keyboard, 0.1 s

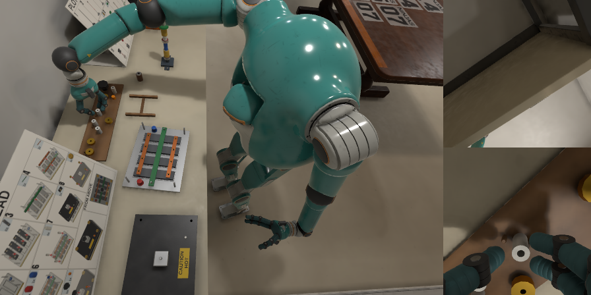R -406 737 558, 0 100 0, 60 0 80, 21, tips 0 -19 145, 12 19 146, -12 18 146. L 246 934 147, -98 -14 -11, 17 -58 -79, 126, tips 0 75 145, 12 -74 147, -12 -74 147. Base. Camera 1544, 10 86 49, 99 -12 0

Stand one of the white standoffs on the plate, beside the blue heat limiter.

R> f1
